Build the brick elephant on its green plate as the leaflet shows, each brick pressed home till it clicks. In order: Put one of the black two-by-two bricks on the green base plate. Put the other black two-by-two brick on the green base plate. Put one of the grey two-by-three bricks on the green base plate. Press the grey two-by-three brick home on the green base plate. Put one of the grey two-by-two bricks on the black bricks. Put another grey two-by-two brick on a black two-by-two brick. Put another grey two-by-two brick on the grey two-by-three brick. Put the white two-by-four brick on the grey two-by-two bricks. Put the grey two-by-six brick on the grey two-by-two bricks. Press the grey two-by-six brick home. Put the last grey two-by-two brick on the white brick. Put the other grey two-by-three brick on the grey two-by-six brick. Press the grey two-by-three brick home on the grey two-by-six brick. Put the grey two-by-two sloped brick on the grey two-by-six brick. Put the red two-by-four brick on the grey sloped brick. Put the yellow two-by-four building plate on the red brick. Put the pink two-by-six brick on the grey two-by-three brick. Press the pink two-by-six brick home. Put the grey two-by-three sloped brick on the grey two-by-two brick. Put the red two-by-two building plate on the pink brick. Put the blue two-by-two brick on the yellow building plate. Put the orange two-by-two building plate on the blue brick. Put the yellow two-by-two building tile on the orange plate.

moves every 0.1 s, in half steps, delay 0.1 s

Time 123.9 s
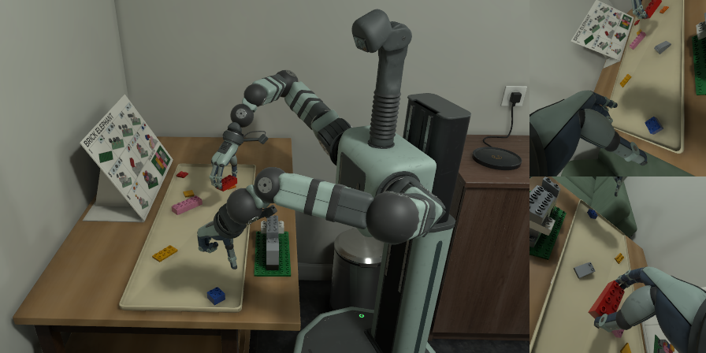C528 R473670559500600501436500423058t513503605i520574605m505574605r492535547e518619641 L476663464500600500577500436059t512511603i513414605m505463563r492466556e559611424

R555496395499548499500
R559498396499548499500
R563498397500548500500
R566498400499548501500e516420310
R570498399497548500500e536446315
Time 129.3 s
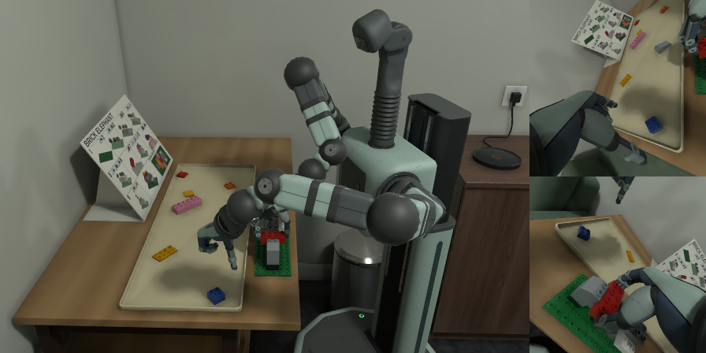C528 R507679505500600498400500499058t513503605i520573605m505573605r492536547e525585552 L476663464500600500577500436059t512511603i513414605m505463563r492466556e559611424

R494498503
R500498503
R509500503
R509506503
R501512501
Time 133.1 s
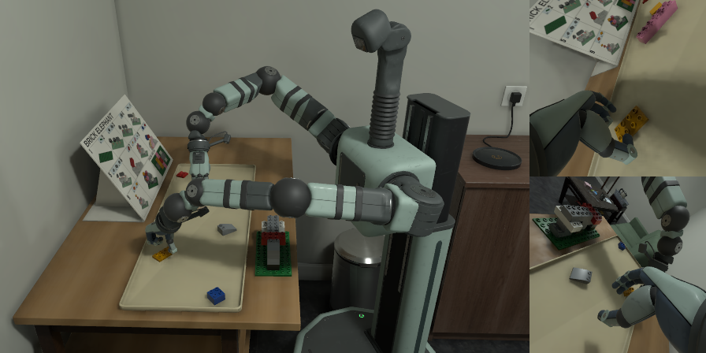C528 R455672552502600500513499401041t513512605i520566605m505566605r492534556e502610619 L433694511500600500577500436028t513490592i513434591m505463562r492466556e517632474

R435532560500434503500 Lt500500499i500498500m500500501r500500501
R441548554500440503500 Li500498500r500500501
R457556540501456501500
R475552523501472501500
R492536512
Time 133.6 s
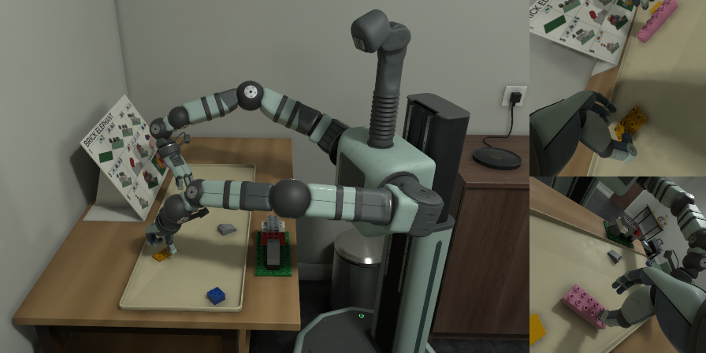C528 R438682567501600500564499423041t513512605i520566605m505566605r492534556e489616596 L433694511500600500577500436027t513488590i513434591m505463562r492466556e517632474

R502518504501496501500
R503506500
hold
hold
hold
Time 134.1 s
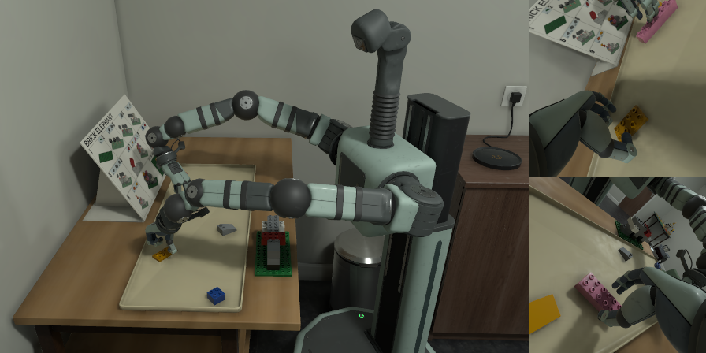C528 R436688568500600500569500428041t513512605i520566605m505566605r492534556e487621594 L433694511500600500577500436027t513488590i513433591m505463562r492466556e517632473

hold
hold
R506498497
R507496496 L507498496
hold
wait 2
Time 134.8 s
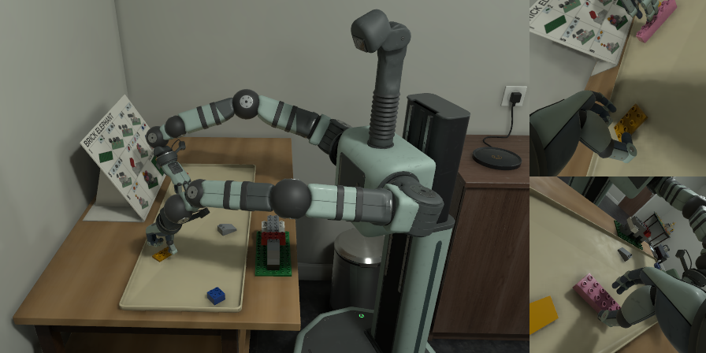C528 R437688568500600501569500427041t513512605i520566605m505566605r492534556e487621594 L433694511500600500577500436027t513488590i513433591m505463562r492466556e517631473

L506506500
L507514498
L507518498
L504518498
L504514498
L504508498t500499500i500502500
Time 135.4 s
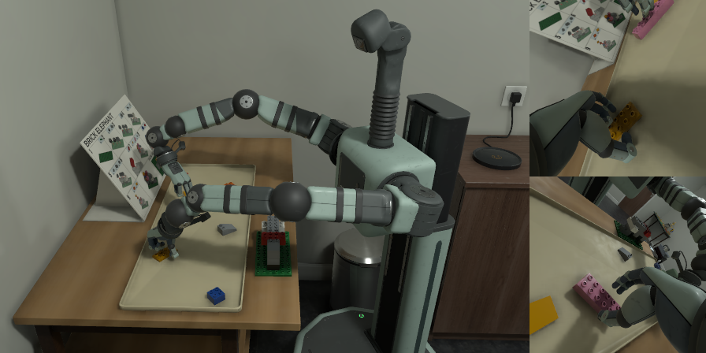C528 R437688568500600500569500427041t513512605i520566605m505566605r492534556e487621594 L434698511500600501577500436027t513488590i513433591m505463562r492466556e517633472

R504498498 L504504498t500496500i500505500
L504504498
L504502498500502500500t501496500i501505500
Li501505500
hold
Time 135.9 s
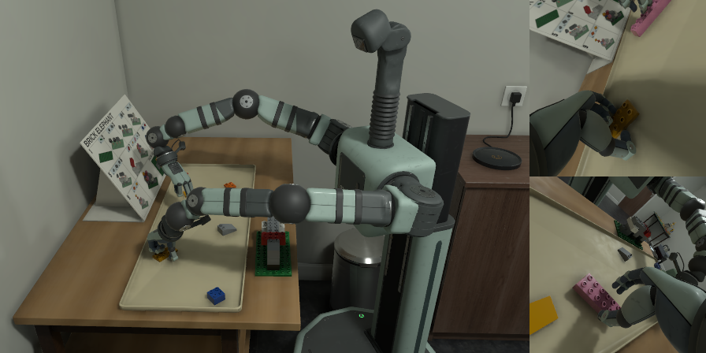C528 R437688568500600500569500427041t513512605i520566605m505566605r492534556e487621594 L434700511500600500577501436022t513485590i514438591m505463562r492466556e517634472

Lt500499500i500505500
Lt500498500i500505500
Lt500501500i500501500
Lt500498499i500502499m500500499r500500499
Lt500495498i501504498m500500497r500500497
L504496498i501505498
L506490500t500494499i501507498m500500497
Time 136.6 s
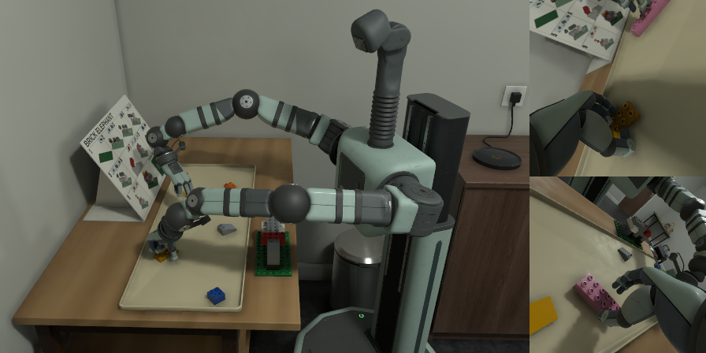C528 R437688568500600500569500427041t513512605i520566605m505566605r492534556e487621594 L434700510500600500576500436017t514482590i514442591m505463561r492466554e517634472

L508484500500502500500m500500497r500500498e500500500
L518476498500504500500r500500498e504492484
L545454496500514500500m500500497r500500498
L573428495500524500500
L596414494500532500500m500500498r500500498
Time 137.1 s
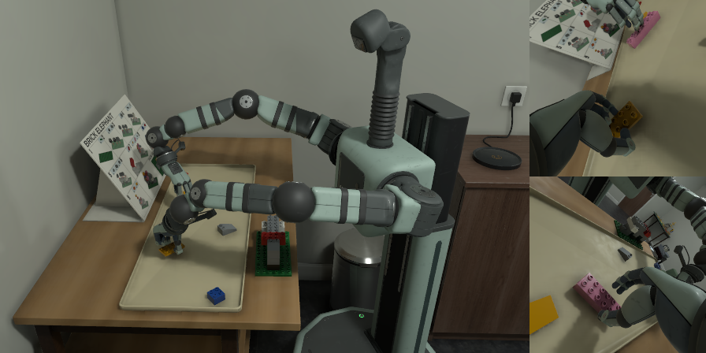C528 R437688568500600500569500427041t513512605i520566605m505566605r492534556e487621594 L440692510500600500571500430016t514482591i514442591m505463556r492466551e519630466

L613412493500536500500m500500498
L619428493501540499500
L620450492501540499500m500499498r500499498e553468435
L620474492501540499500e550484437
L620490492501540499500e546492445
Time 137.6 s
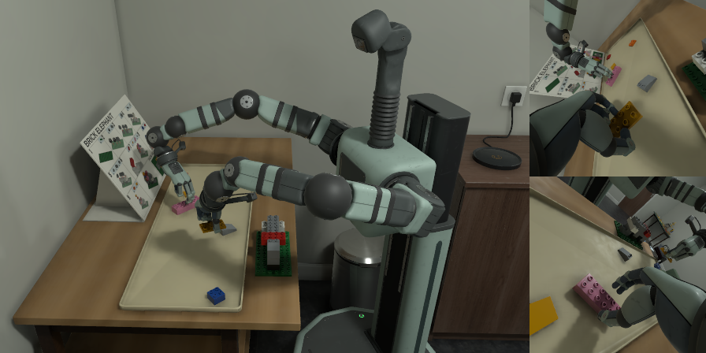C528 R437688568500600500569500427041t513512605i520566605m505566605r492534556e487621594 L471674508499600500543500410017t514482591i514442591m505463554r492466549e534613445

L620496495501542499500e545494452
L617500495499540499500i501507498r500499499e542496458
L607500494499536499500
L593500494500532497500
L564502496501522499500
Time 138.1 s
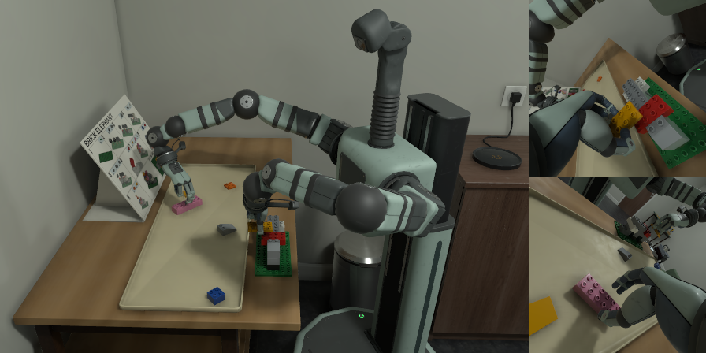C528 R437688568500600500569500427041t513512605i520566605m505566605r492534556e487621594 L501673506499600500508500400017t514482591i514442591m505462553r492464547e547611432

L537504499501512499500
L517508499
L506510500
L503506500
hold
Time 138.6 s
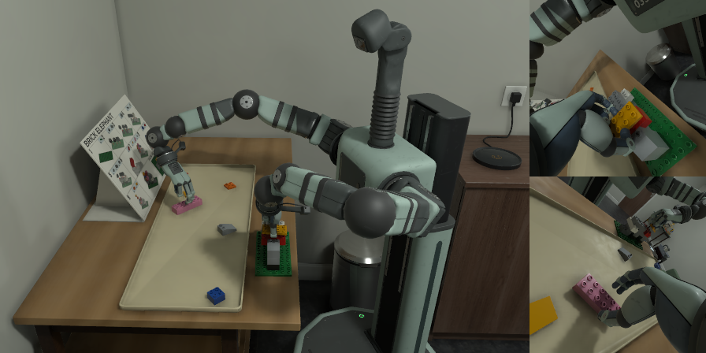C528 R437688568500600501569500427041t513512605i520566605m505566605r492534556e487621594 L508675506500600500500500400017t514482591i514442591m505462553r492464547e550612429

hold
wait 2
L500500500
hold
L500500500
hold
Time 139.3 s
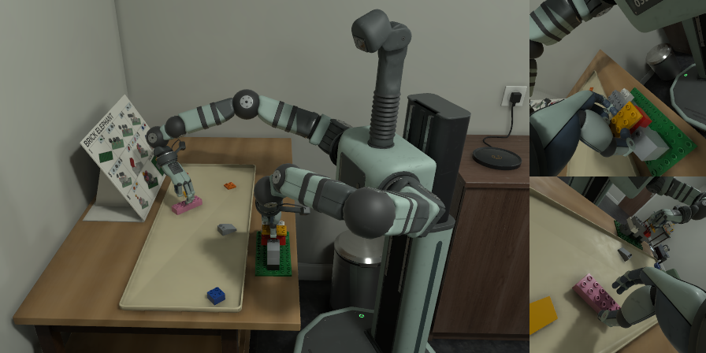C528 R437688568500600501569500427041t513512605i520566605m505566605r492534556e487621594 L508675506500600500501500400017t514482591i514442591m505462553r492464547e550612429

hold
hold
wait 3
L501502501493500496500
L500504503487500493500
L499504504484500493500
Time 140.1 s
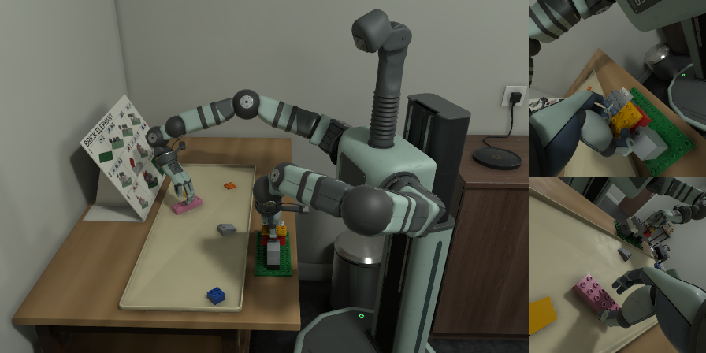C528 R437688567500600501569500427041t513512605i520566605m505566605r492534556e487621594 L508676506502600497500497400017t514482591i514442591m505462553r492464547e549611430

L500504503484500493500
L503510500
L504516498
L503512500500496500500
L499504504500494500500
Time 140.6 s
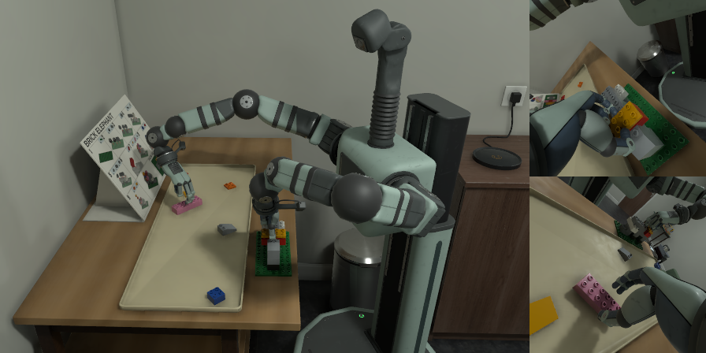C528 R437688568500600501569500427041t513512605i520566605m505566605r492534556e487621594 L508679506506599489501489401017t514482591i514442591m505462553r492464547e545608435

L499502499
L501500493
L504502496500504500500
L509502503500510500500
L503502506
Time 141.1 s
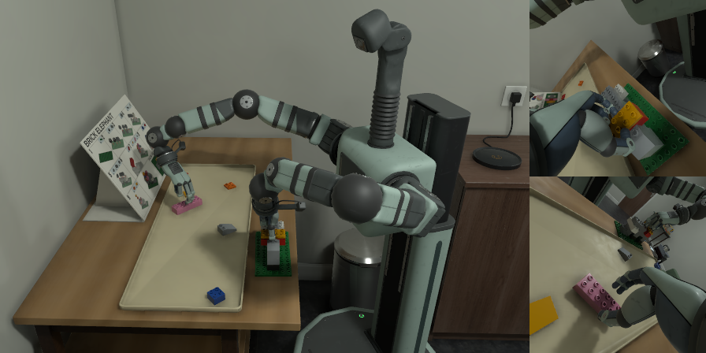C528 R437688568500600501569500427041t513512605i520566605m505566605r492534556e487621594 L507679506506599489501488401017t514482591i514442591m505462553r492464547e545608435

L497500503
L500500497500498500500
L505502494500496500500
L506504497
L503506500
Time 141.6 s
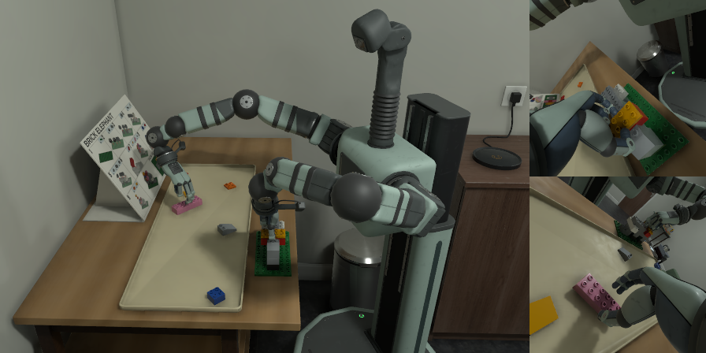C528 R437688568500600500569500427041t513512605i520566605m505566605r492534556e487621594 L507679506506599488500488401017t514482591i514442591m505462553r492464547e545608436

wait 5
L503502500t500497499i500503500
L503500500t499500500i500501500
L503498500t500501500i500499500
hold
L503498500t500502500i500498500
L503496500t500502500
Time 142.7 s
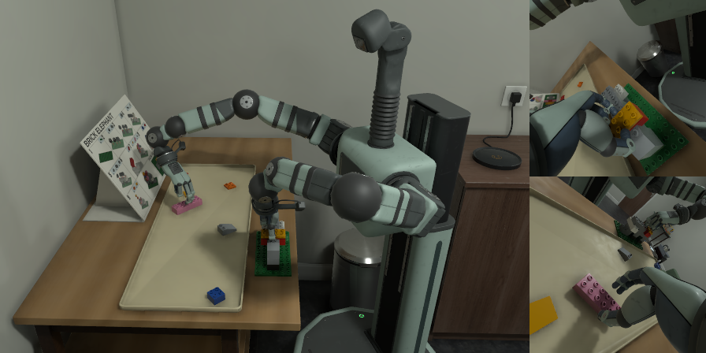C528 R437688568500600501569500427041t513512605i520566605m505566605r492534556e487621594 L507679506506599488500488401018t514482591i514441591m505462553r492464547e545608436

L503490500t500503500i500497500
L503486500t500501500i500497500m500501504r500501504
L500484500501500501500m500501506
L501486499504500501500t500497499i500502500m500501509r500502508e503508491
L503490500506500503500t500494499i500505500m500500506r500501506
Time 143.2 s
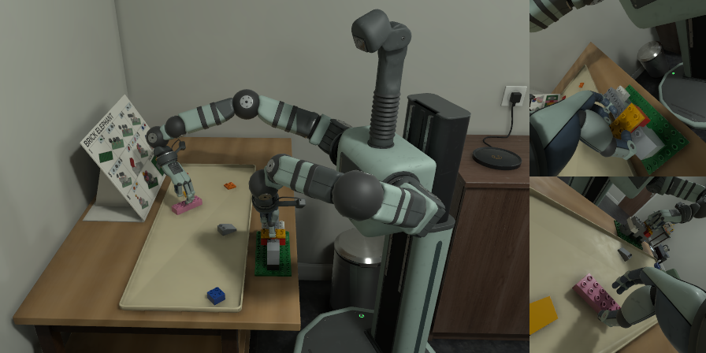C528 R437688568500600501569500427041t513512605i520566605m505566605r492534556e487621594 L507676506506599489500489401022t514485591i514438591m505463556r492465550e546607436

L504496498507500504500
L504498498509500505500t501496500i501505500
L501500499510500507500i501505500
L503500500509500505500t501498500i501505500
L503500500506502503500t500498500i500505500
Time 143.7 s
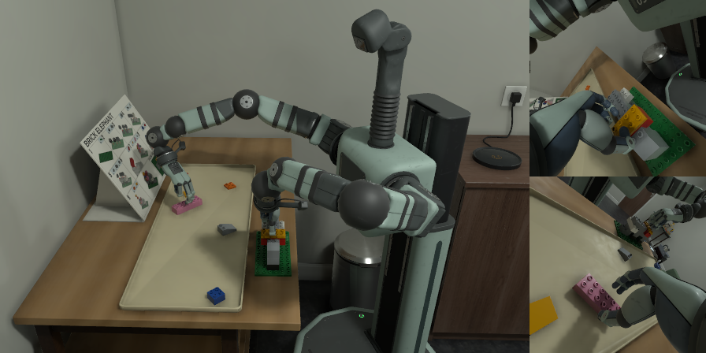C528 R437688568500600501569500427041t513512605i520566605m505566605r492534556e487621594 L507675506502600496500496400013t514479591i515444591m505463562r492466556e548610432

L503500500504502501500t500497500i500505500
L501502499504500501500t500496500i500505500
L501502499t500496500i501505500
L503502500t500496500i501505500
L503506500t500497500i501505500
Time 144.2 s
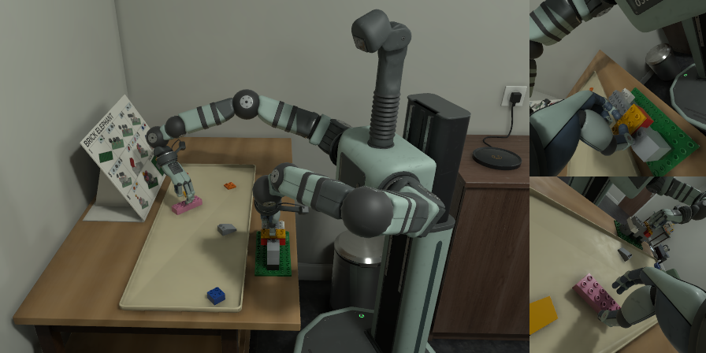C528 R437688568500600501569500427041t513512605i520566605m505566605r492534556e487621594 L507675506500600500500500400005t515475591i515451592m505463562r492466556e549612430

L503510500t500497500i500505500
L503518500t500496500
L503526500t500496500i500502500
L503534497t500496501
L503536494t500497501
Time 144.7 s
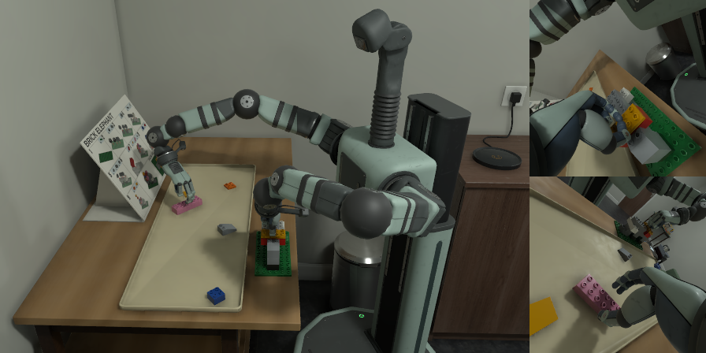C528 R437688568500600500569500427041t513512605i520566605m505566605r492534556e487621594 L507677507500600501500501400000t515469590i516458590m505463562r492466556e548613430

L503534494
L504532493t499497501
hold
hold
Lt499497501
hold
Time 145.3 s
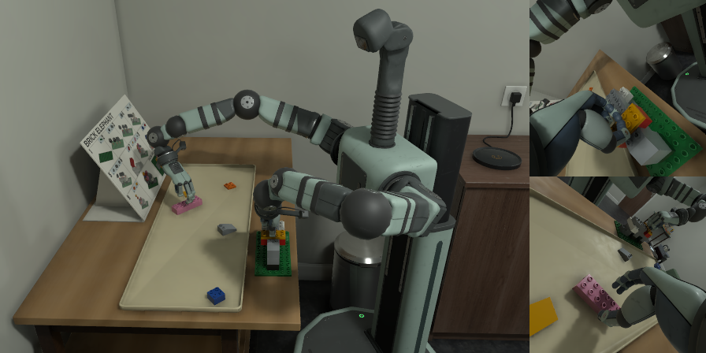C528 R437688568500600500569500427041t513512605i520566605m505566605r492534556e487621593 L507678507499600501500501400000t515468590i517459588m505463562r492466556e548613430

Li499496504
Lt500496498i500500501m500500499r500500499
L504528493t500493496i500503500m500500498r500500498
R500506497 L505508494t500496498i500500502m500500499
R500514497 L505486494t499503501i499494504r500500501
R503518497 L506476497t499507503i498490504m500500501
R506518500t500502500i500499500m500498500 L504476498t499508502
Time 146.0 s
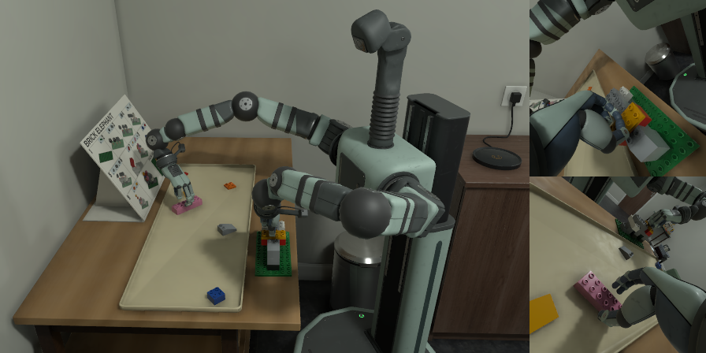C528 R436690567500600501569500427041t513512605i520566605m505566605r492534556e487622593 L507677506501600500500500400000t515467589i516455590m505463561r492466555e549613430

R506516500t500505500i500495500m500495500 L501480496499496501500m500500501
R503512500 L495476487500492500500
R501506501t500505500i500495500m500495500 L487458464501480501500t500501500i500499500
R503502500t500505500i500496500m500495500 L480442440500464500500e546494474
R504500498t500505500i500496500m500495500 L472444419500452500500
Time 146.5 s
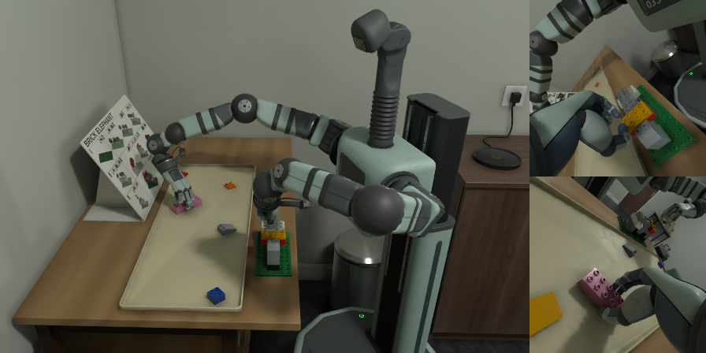C528 R437694567500600500569500427031t513517605i520561605m505561605r492534556e486624594 L505668501500600500512500401006t514474590i515447592m505463562r492466556e553610428

Rt499500500i500496500m501495500 L469460408500446500500
Rt500502499i501500500m500499499 L469480413500450500500
R503498500500502500500t500510497i500497499m500496498r500500499 L475494430500458500500
R507492498t501519495i499495498m500494497r500500497 L483500457500472500500
R517480491499504501500t502522494i499491498m500491497 L494500480497488500500
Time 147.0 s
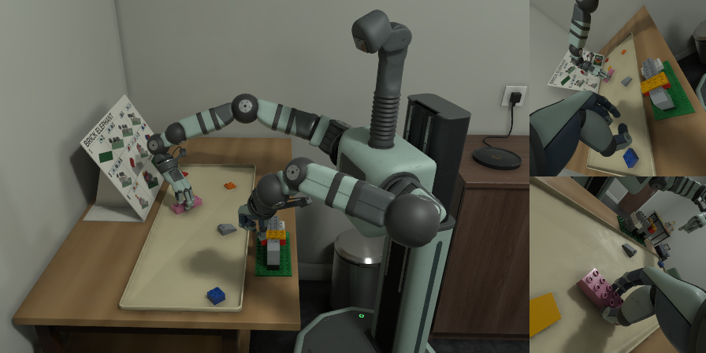C528 R437694567500600501568500427028t513518604i520559605m505559605r492534555e486624594 L497661479500600501553501415006t514474590i515447592m505463562r492466556e566610421

R536454473499510501500i499491498m500490497 L500498494497496500500
R557430457500518500500t502519495r500500498 L503498500
R574414441500524500500r500500498
R587414431499526499500r500500498e544452558
R594430426499528499500e536478561
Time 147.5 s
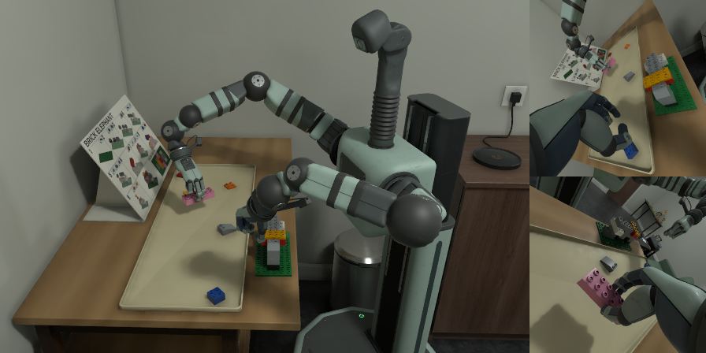C528 R451677556499600500556500417026t513520604i520559605m506559605r492534551e494609603 L496661478500600500556500417006t514474590i515447592m505463562r492466556e567610421

R594452429501528499500r500500498
R592474428500528500500
R594490426499530499500
R594496426499530499500r500501498
R594498426499528499500
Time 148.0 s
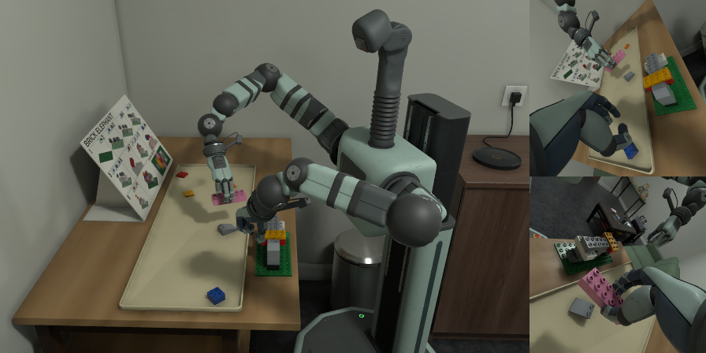C528 R476668536500600500532501405026t513520604i520559605m506559605r492534549e502607617 L496661478500600500556500417006t514474590i515447592m505463562r492466556e567610421

R594500426499528499500
R592500428500530500500
R586498435500528500500r500501499e493478455
R573498445499522499500
R551502463499516499500
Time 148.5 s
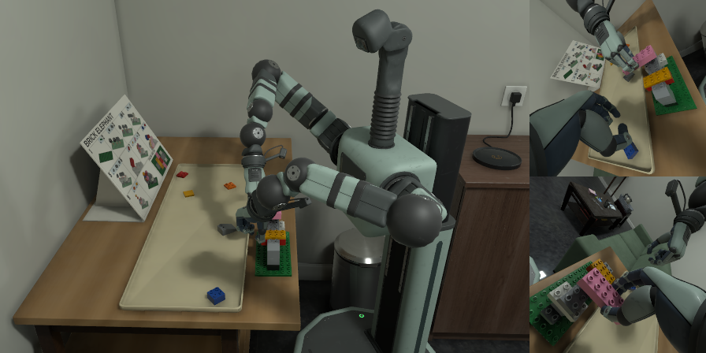C528 R500668517499600500506500400026t513520604i520559605m506559605r492535547e502602610 L496661478500600500556500417006t514474590i515447592m505463562r492466556e567610421

R528504479499510499500
R512508493
R503510500
hold
R501502501
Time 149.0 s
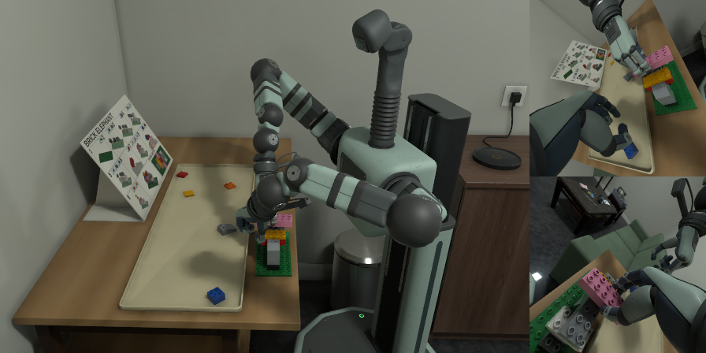C528 R505670513500600500500500400026t513520604i520559605m506559605r492536547e501600604 L496661478500600500556500417006t514474590i515447592m505463562r492466556e567610421

hold
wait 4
R499500504
hold
hold
hold
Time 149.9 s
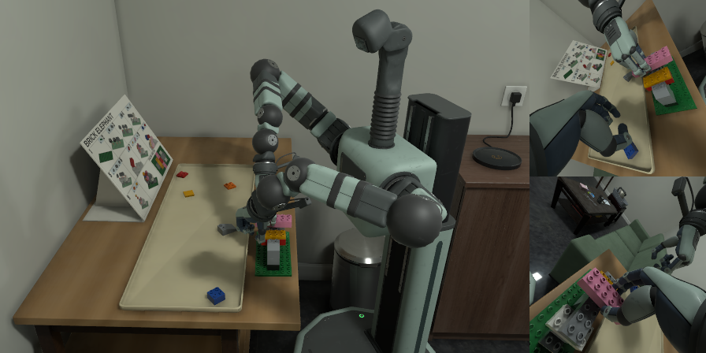C528 R505671513500600500500500400026t513520604i520559605m506559605r492536547e501600604 L496661478500600500556500417006t514474590i515447592m505463562r492466556e567610421

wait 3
R501504501500498500500
R501508501499494501500t503519495m499490496
R501510501
R501512501
R500510500
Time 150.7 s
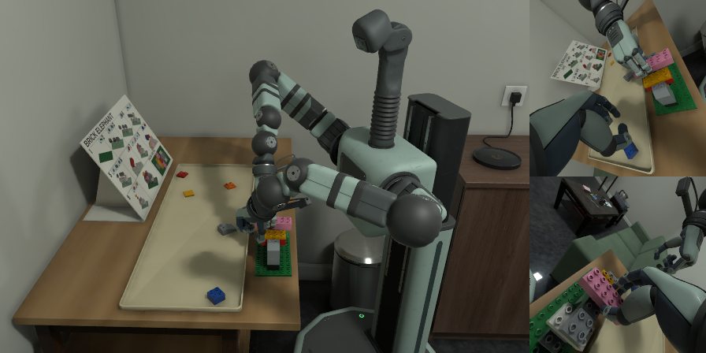C528 R505673513500600499503499400026t515520604i520559605m505558605r492536547e500601604 L496661478500600500556500417006t514474590i515447592m505463562r492466556e567610421

R499506499
R501502499
R506502500 L500500503
R503502500
R497500500
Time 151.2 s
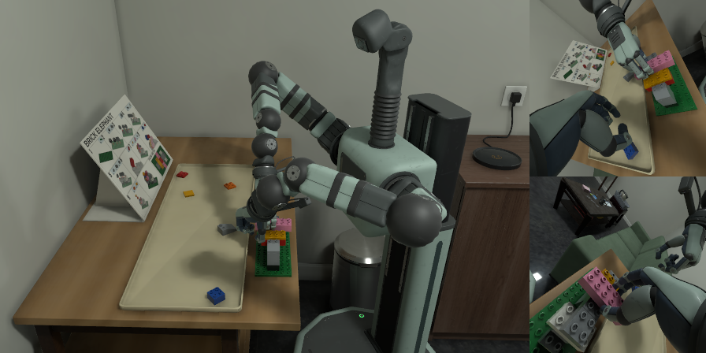C528 R505674512500600499503499400026t515519604i520559605m505558605r492536547e500602603 L496661478500600500556500417006t514474590i515447592m505463562r492466556e567610421

hold
R501502501t500520495m500491497
R507500501
R510500501
R501500501
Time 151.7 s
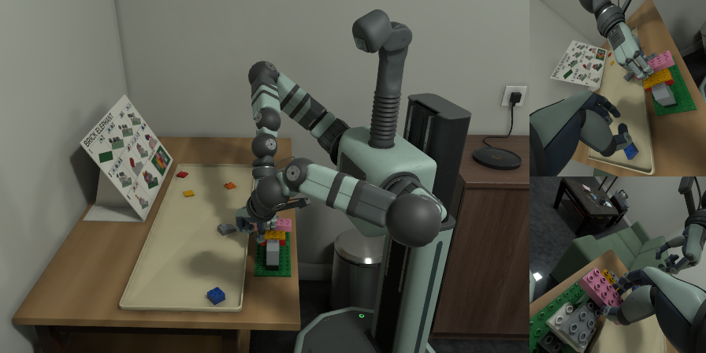C528 R505674512500600499503499400026t514520605i520559605m505558605r492536547e500602603 L496661478500600500556500417006t514474590i515447592m505463562r492466556e567610421

R494500503
R496502502
R501504501
hold
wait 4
R504502501t500510498i499495499m500495499
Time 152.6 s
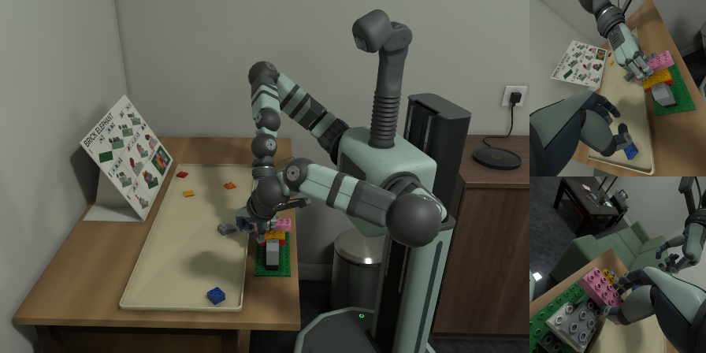C528 R505674512500600499503499400026t513519605i520559605m505558605r492536547e499602603 L496661478500600500556500417006t514474590i515447592m505463562r492466556e567610421

R504500501t499500500i500499500m500499500
Rt500499500i500501500m500501500
R503498503
Rt501500500i500502500m500501500
R501496501t500499500m500501500
R501488501t500497500i500503500m500503500
R503480500
R503478497r500499502
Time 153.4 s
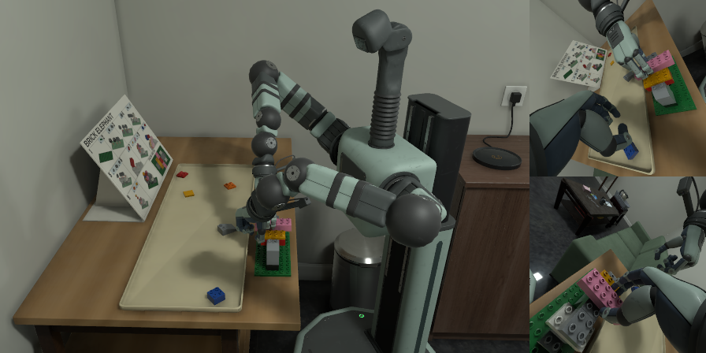C528 R505672512500600499503499400033t513516605i520562605m505562605r492536547e500601604 L496661478500600500556500417006t514474590i515447592m505463562r492466556e567610421

R504480493i500500501r500499504
R508486483t499500500i500499500r500498505
R513494474501500499500i500499500r500498505
R512500476r500499505
R508504483t500501500i500501500
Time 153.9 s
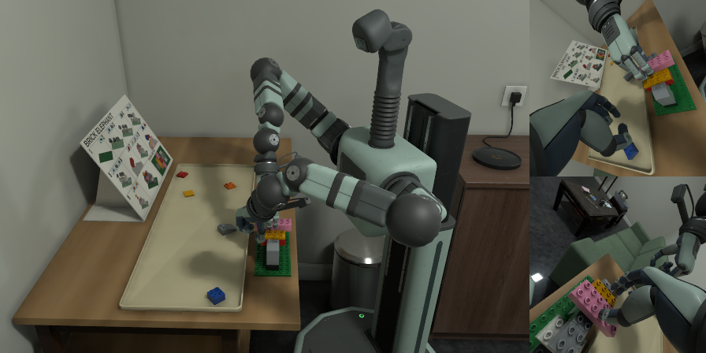C528 R507669508501600500503500400035t513515605i520562605m505563605r492533552e501598600 L496661478500600500556500417006t514474590i515447592m505463562r492466556e567610421

R507508493
R503510500 L503498503
R500514503
R503516503
R503520503
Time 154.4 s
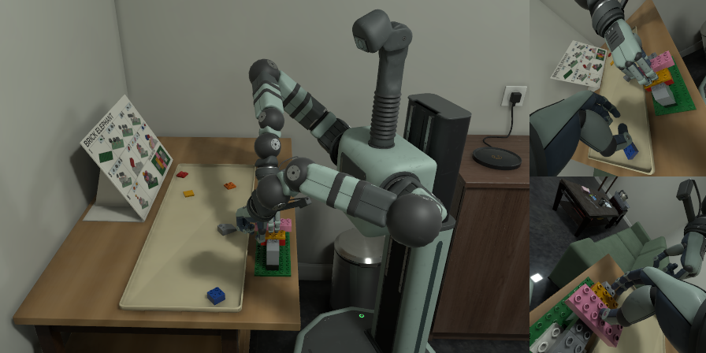C528 R507671506500600500503500400036t513515605i520563605m505563605r492534555e500599597 L496661478500600500556500417006t514474590i515447592m505463562r492466556e567610421

R501520501 L500500500
R500520503t501501500
hold
R500520506500500500500t501502500
Rt501503500
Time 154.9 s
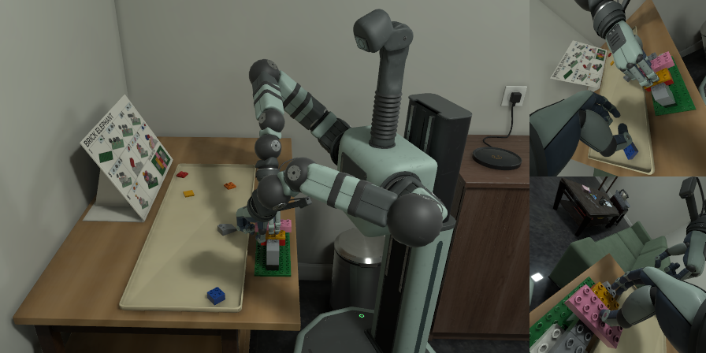C528 R508672506500600500503500400036t512514604i520563605m505563605r492534555e500599596 L496661478500600500556500417006t514474590i515447592m505463562r492466556e567610421

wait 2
R502518504t501503500 Lt500501501i500499501m500500501
Lt501505506i499492508m500500508
Lt500517513i500479513m499488529
Rt501504501 Lt501530513i502469511m499469540
Lt500528508i505473505m500451534
Lt498521500i504487500m500462516
